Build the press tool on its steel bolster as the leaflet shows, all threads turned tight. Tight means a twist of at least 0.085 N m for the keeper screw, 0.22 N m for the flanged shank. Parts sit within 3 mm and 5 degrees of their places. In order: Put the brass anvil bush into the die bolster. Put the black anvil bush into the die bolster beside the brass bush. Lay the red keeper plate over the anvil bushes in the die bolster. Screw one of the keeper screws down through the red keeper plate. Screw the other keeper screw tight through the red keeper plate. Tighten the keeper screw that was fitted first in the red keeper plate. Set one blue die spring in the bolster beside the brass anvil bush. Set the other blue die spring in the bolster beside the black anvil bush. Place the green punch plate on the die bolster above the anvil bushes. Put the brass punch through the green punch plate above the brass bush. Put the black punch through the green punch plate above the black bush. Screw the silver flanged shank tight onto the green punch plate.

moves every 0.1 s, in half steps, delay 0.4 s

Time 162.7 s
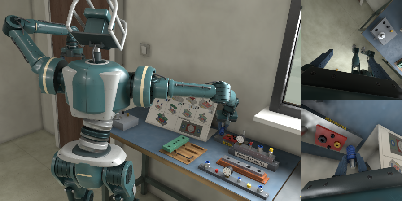C521 R612681631499591541400500497027e580598549 L395610653500600501598500482110e339545602

hold
R500504500500500500518
hold
R500502500
hold
hold
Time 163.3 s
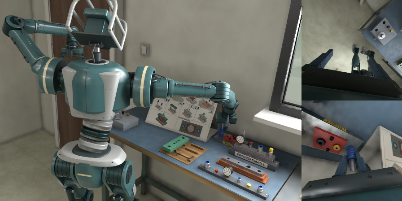C521 R612683631499591541400500497027e580599550 L395610653500600501598500482110e339545602

hold
R500488500
R500466500
R500438500
R500416500500502500500
R485416489500510500500
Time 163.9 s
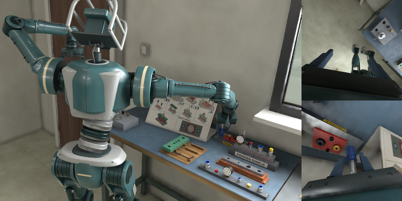C521 R612683631499591541400500497045e580599550 L395610653500600501598500482110e339545602

R459434465502524501500
R439466447503534499500
R430496438503538499500e472526409
R425518443502538501500
R425524449504540502500
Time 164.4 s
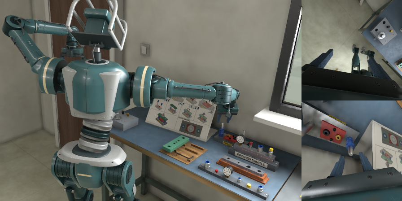C521 R611667630500591541400500500045e580598542 L395610653500600501598500482110e339545602

R422522463503540499500
R420520482502538501500
R420518506502538501500e509504522
R425514527503540499500
R431508538504540497500
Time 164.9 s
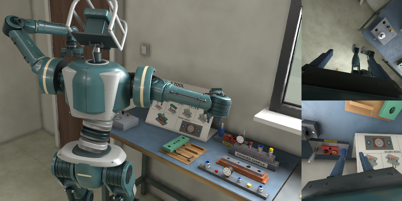C521 R593666616514590541405500532045e573603521 L395610653500600501598500482110e339546602

R433506543501540498500
R435508544501540498500
R436508547501540498500
R434508546503540499500
R433508548503540499500
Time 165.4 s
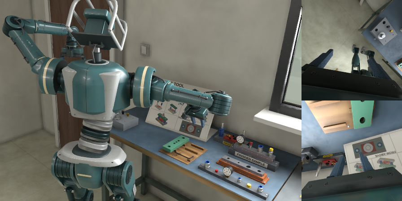C521 R573669618529589536422500563045e576602529 L395610653500600501598500482110e339546602

R431506547501540498500
R429506548502540496500
R425508551502540496500
R422508552501540498500
R422508554501538498500
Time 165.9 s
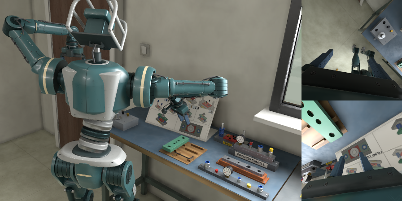C521 R556671630541588524449500586045e580596565 L395610653500600501598500482110e339546602

R422508552501534498500
R429506546501528498500e428504583
R442504539501522498500
R463502527501514498500
R481504511
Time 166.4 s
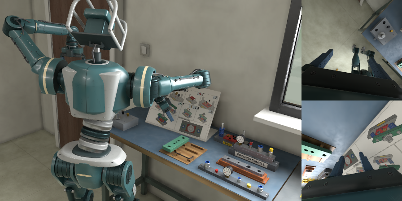C521 R536673644550586508483500599045e566598599 L395610653500600501598500482110e339546602

hold
hold
hold
hold
hold
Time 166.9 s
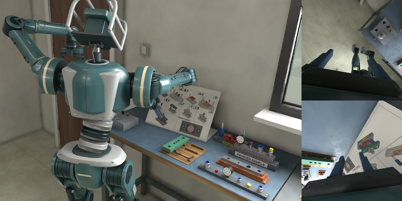C521 R524675652552586499500500600045e552600613 L395610653500600501598500482110e339546602

R504498500
hold
R502500501
hold
hold
hold
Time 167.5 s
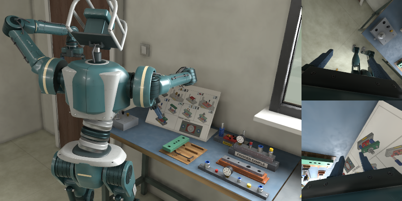C521 R524674652551586500500500600045e552600613 L395610653500600501598500482110e339546602

B501503500
B504508500
B508514500
B512520500
B515525500
B518529500
B519533500
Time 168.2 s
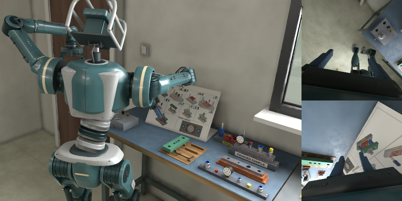C521 R522675653551586500500500600045e551600613 L393609654500600501598500482110e338546603

B520535500
B521536500
B522537500
B521537500
B520535500
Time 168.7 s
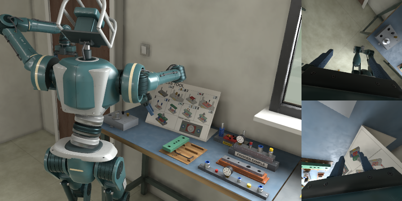C521 R509675665551586500500500600045e540600624 L380610665500600501598500482110e326546613

B519532500
B517528500
B514524500
B511519500
B508514500
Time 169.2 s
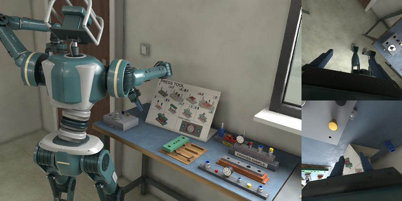C521 R492675679552586500500500600045e523600638 L363610680500600501598500482110e309546628

B505508500
hold
hold
hold
hold
